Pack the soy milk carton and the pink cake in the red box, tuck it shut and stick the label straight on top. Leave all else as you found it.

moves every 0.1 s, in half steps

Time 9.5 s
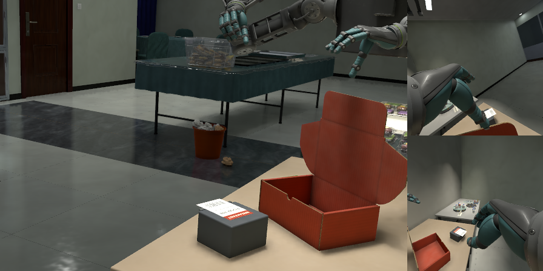C514 R529519646528578444447464423035t515522624i521571626m504572625r488572622e538526774 L588527583438578494567557548096t515512623i521394624m504394625r487393622e702556628

R518518491489468520500
R519518492489468520500
R521520492487466520500
R520524490488466522500
R520524490488468524500
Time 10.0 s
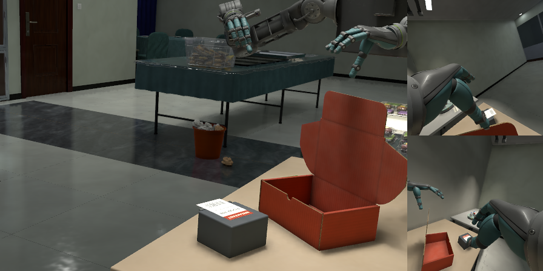C514 R534524643530578445479449417035t515522624i521571626m504572625r488572622e539528774 L588527583438578494567557548096t515512623i521394624m504394625r487393622e702556628

R521526492490468524500
R522530491490468522500
R522532489490468522500
R522532489488468524500
R520534490491468526500
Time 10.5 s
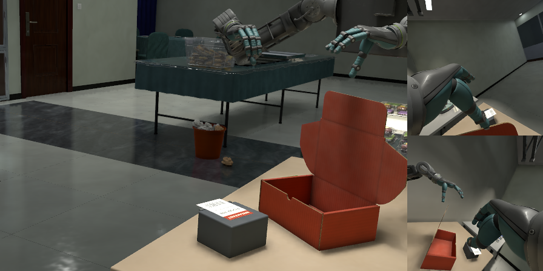C514 R539531641530578446510441420035t515522624i521571626m504572625r488572622e540535769 L588527583438578494567557548096t515512623i521394624m504394625r487393622e701556628

R522536489491468526500
R522538489490468524500
R522540489490468524500
R522542489493468525500
R522544489493468525500
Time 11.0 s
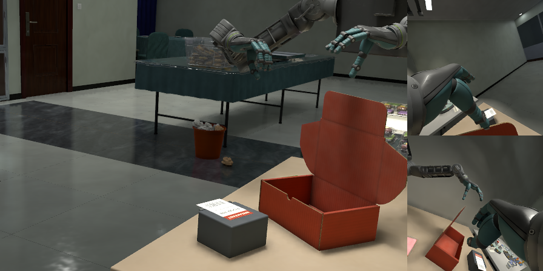C514 R545542638528581448548441435035t515522624i521571626m504572625r488572622e541541761 L588527583438578494567557548096t515512623i521394624m504394625r487393622e701556628

R522544489493468525500
R522546489493468525500e493506471
R522548489493468527500
R522550489495470526500
R524552489495470526500
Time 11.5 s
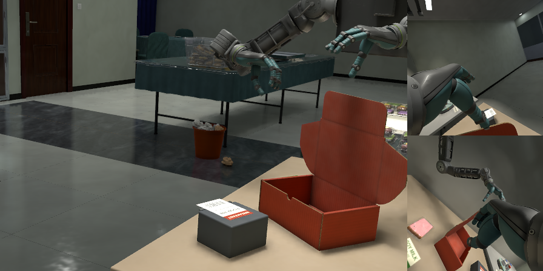C514 R550555636523584450576453456035t515522624i521571626m504572625r488572622e540543752 L588527583438578494567557548096t515512623i521394624m504394625r487393622e701556628

R524554489497468526500
R522556489497468526500
R522556489497468526500
R524558489497468526500
R524558489499468525500
